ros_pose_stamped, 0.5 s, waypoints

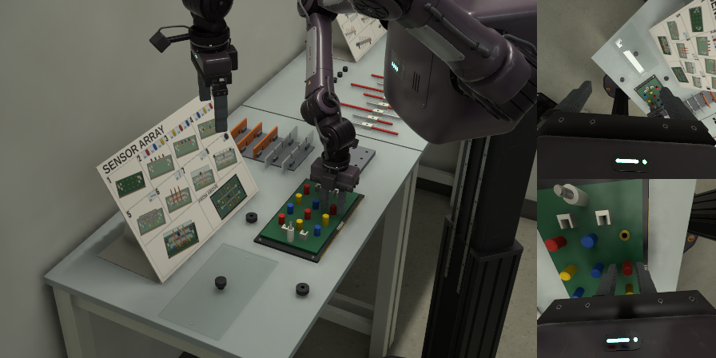R 169 -231 890, 0 0 -100, -71 70 0, 30. L 512 -12 1336, 0 0 -100, 0 -100 0, 110. Base. Camera 764 1111 1967, -25 -79 -56, -95 30 0
right_pose: {position: {x: 0.1692, y: -0.2313, z: 0.8903}, orientation: {x: 0.384, y: -0.923, z: -0.001, w: 0.000}}
right_gripper: {position: 0.0305}
left_pose: {position: {x: 0.5123, y: -0.0120, z: 1.3360}, orientation: {x: -1.000, y: 0.000, z: 0.001, w: 0.001}}
left_gripper: {position: 0.1100}
base: {forward: 0.0000, left: 0.0000, turn_left: 0.000}

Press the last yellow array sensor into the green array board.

right_pose: {position: {x: 0.1603, y: -0.2482, z: 0.9346}, orientation: {x: 0.408, y: -0.913, z: -0.001, w: -0.001}}
left_pose: {position: {x: 0.5121, y: -0.0120, z: 1.3359}, orientation: {x: -1.000, y: 0.000, z: 0.001, w: 0.001}}
